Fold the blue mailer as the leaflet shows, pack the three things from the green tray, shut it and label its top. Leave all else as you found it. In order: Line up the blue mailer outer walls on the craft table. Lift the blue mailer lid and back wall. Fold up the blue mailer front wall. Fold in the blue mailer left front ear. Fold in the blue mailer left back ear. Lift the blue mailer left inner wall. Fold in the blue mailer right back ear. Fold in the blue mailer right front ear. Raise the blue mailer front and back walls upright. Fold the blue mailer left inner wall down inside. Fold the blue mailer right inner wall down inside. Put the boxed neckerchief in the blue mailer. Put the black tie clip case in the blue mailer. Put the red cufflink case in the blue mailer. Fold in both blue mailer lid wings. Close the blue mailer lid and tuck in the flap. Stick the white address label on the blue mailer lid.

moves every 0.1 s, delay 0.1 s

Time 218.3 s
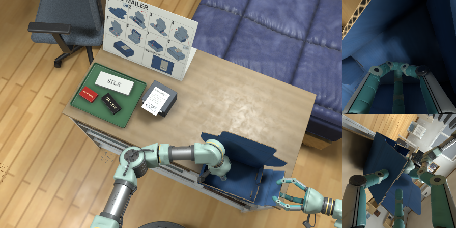C570 R592792276413537533466407513051t500466647i529517646m471517646e614779193 L547823298531594485412535533000t500503644i505495646m495495646e459772298

R472487522504500509500
R470492520504500508500
R468497517503500507500e484519515
R466502515502500506500e483521513
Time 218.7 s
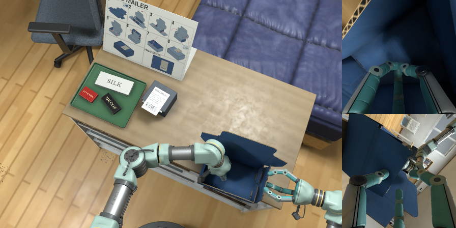C570 R582788284410526534475404509050t500467647i529517646m471517646e610782198 L547823298532594485412535533000t500503644i505495646m495495646e459772298

R468504512502500505500e483521510
R484507506502500504500
R502510498502500504500t500499500
R518513493501500504500
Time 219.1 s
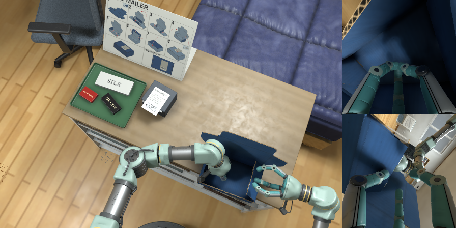C570 R574789287408521534481402507049t500469646i529517646m471517646e605789202 L547823298532594485412535533000t500503644i505495646m495495646e459772298

R523516490501500504500t500496501
R523518491
R519520492t500495501
R511523495498500495500t500496501
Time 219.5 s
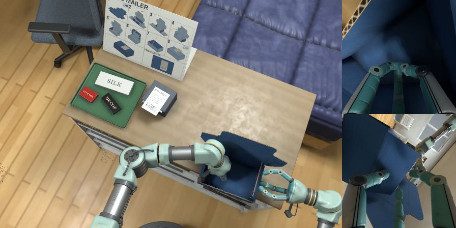C570 R582795284408516534485401506050t500467646i529517646m471517646e606789200 L547823298531594485412535533000t500503645i505495646m495495646e459772298

R503523498496500490500t500497501
R495518501494500484500
R491511503493500480500t500501500
R489506504492500478500
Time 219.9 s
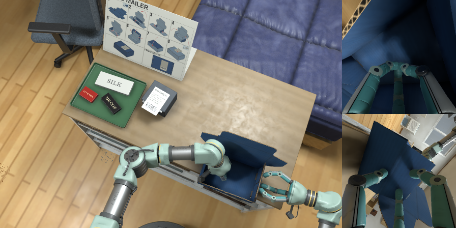C570 R583803284411532533470405511053t500464647i529517646m471517646e608787200 L547823298531594485412535533000t500503645i505495646m495495646e459772298

R489504504492500477500t500502499
R489503504491501477500
R489500504491501477500
R489497503491500477500i501498500
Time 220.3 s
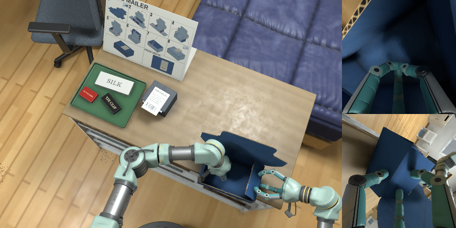C570 R580805285421554530449416519052t500466646i529518646m471518646e609783200 L547823298531594485412535533000t500503645i505495646m495495646e459772298

R490496503492500478500m499499500
R490499503492500478500
R490504503491500478500i501500501
R490508503491500477500
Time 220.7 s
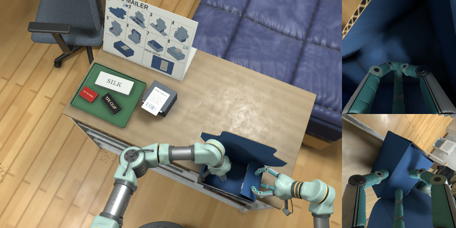C570 R578805286438575524430434526051t500466646i529516646m471517646e611777203 L547823298531594485412535533000t500503645i505495646m495495646e459772298

R490510503492500478500i501501501
R493507502494500484500i501502501
R495504501
Ri501501501
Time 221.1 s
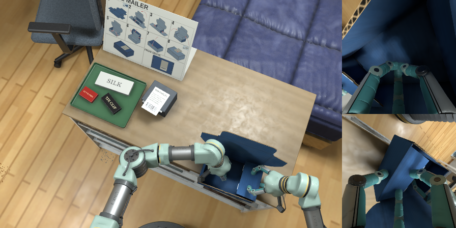C570 R576808286458589516416455531052t500466646i529517646m470517646e611771209 L547823298532594485412535533000t500503644i505495646m495495646e459772298

hold
R499500500
Rt500500501i501500501
R498503500499500497500m501500501
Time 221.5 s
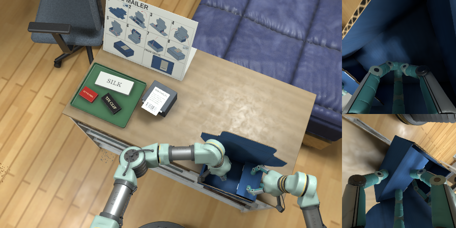C570 R576808286458589516416455531052t500466646i529517647m470517646e610770209 L547823298532594485412535533000t500503644i505495646m495495646e459772298

R498507500497500491500
R497511500494500485500t500501500i501500500m501500500
R497511500493500481500e491491521
R496512501492500480500
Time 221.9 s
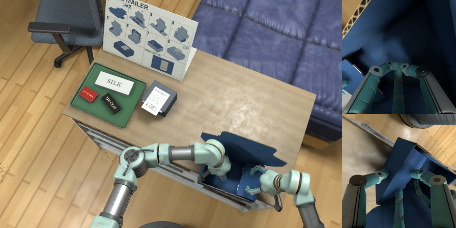C570 R576810286468594512412466533052t500466647i530518647m471517647e610769211 L547823298532594485412535533000t500503644i505495646m495495646e459772298

R495515501492500479500i501499500m499499500
R495519501493500481500 Lm532521470
R496522501494500485500i500498500
R497520500496500490500
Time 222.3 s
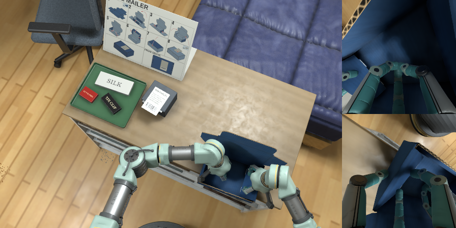C570 R575816287491599504407490534053t500466647i530518647m471518647e606766218 L547823298532594485412535533000t500503644i505495646m495495646e459772298

R498513500
hold
Rt500500499i500498499
Ri499498499
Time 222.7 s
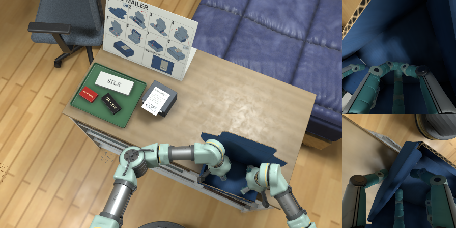C570 R575820287497600501406497535053t500466647i530518647m471517647e604766221 L547823298532594485412535533000t500503645i505495646m495495646e459772298

Rt500501500i495497500m504497500
Rt500500501i496497500
Ri496497500m505497500
Ri495497500m505497500
Ri495497500m505497500
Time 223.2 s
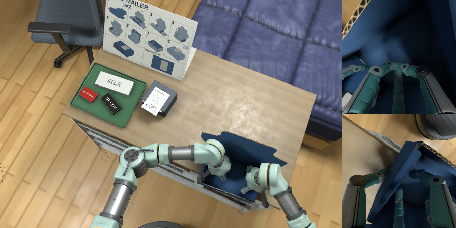C570 R575820287497600501406497535048t500465647i527516647m474516647e604766221 L547823298532594485412535533000t500503644i505495646m495495646e459772298

Rt500500499i495497499m505496499
Ri495496499m506496499
Ri495496499m505496499
Rm505496500
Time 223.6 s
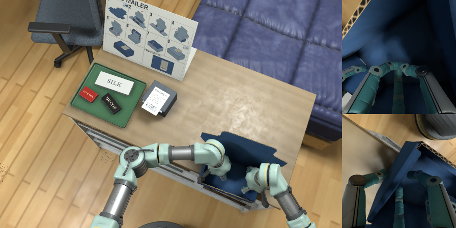C570 R575820287497600501406497535043t500465647i523514647m478514647e604766221 L547823298532594485412535533000t500503644i505495646m495495646e459772298

Ri496497500m505496500
Ri496497500m505496500
Ri496497500m506496499
Ri495497500m506495499
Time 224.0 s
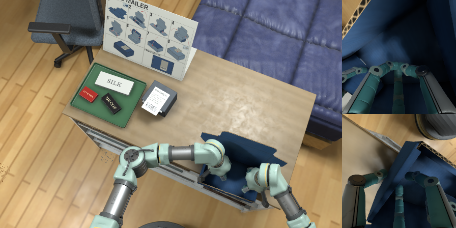C570 R575820287497600501406497535036t500465647i519511647m482511648e604766221 L547823298532594485412535533000t500503644i505495646m495495646e459772298

Ri495497500m506495499
Ri495496499m506495499
Ri495496499m506495499
Ri495496499m506495499
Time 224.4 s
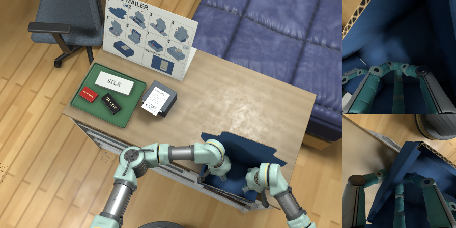C570 R575820287497600501406497535029t500465647i514509647m487509648e604766221 L547823298532594485412535533000t500503644i505495646m495495646e459772298

Ri495497500m506495499
Ri495497500m506495499
Ri495496499m506495498
Ri494496499
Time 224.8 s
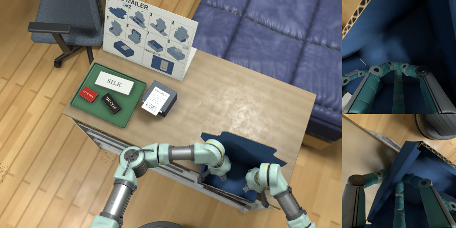C570 R575820287497600501406497535022t500464647i509507648m491506649e604766221 L547823298532594485412535533000t500503644i505495646m495495646e459772298

Rt500506499i492494495m510493494
Rt500517494i480487484m522486483
Rt500527489i470481472m532480471
R502499499t500529487i469481470m533480468
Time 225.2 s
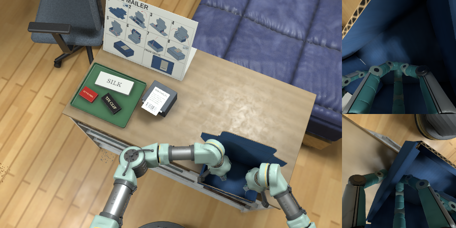C570 R575820287497600501406497535016t500466646i506504646m495504647e604766221 L547823298532594485412535533000t500503644i505495646m495495646e459772298

R504498498
R505498497t500527488
R504496498i469488473m532486471
R502496499t500520491
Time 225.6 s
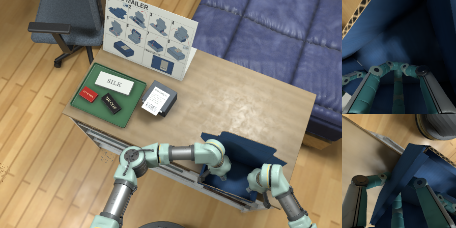C570 R577821286497600501406497535009t500475643i505495643m496495644e605767220 L548823298531594485412535533000t500503645i505495646m495495646e459772298

R502498499t500520491i468489474m533488472
R502501499t500520490m533487471
R501503499t500520490i468488473
R500506499t500520490i467487472m534486470
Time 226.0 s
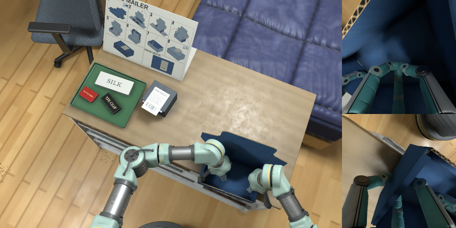C570 R577821286497600501406496535007t500477644i505497644m496497645e605767220 L548823298532594485412535533000t500503645i505495646m495495646e459772298

R500508499
R500509499
hold
hold
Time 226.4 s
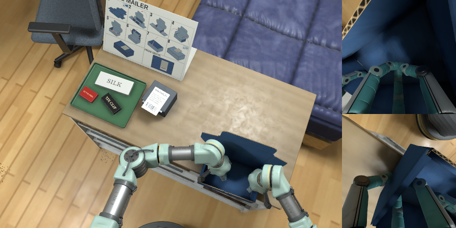C570 R577821286497600502406496535007t500477644i505497644m496497645e605767220 L548823298532594485412535533000t500503645i505495646m495495646e459772298

hold
hold
R499503499 L499496498
R498499499 L498486497t500477484m532521471
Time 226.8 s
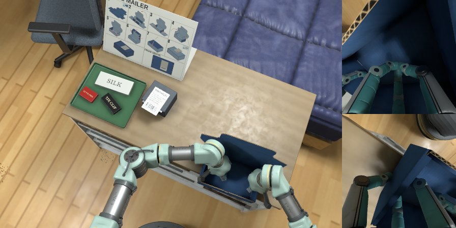C570 R577821286497600502406497535006t500477644i505497644m496497645e605767220 L547823298532594485412535533000t500503645i505495646m495495646e459772298

R498498499 L496474493502503500500t500483489i475516479m525517479
R499498500500500500500m534486469 L492464490504507497500t500496497i491507493m509507493
R502498508500503500500 L484461487506510496500t500508501i505499499m495499499
R505498518500506500500t500521490 L476462489507511495500t500506501i504499500m496499500
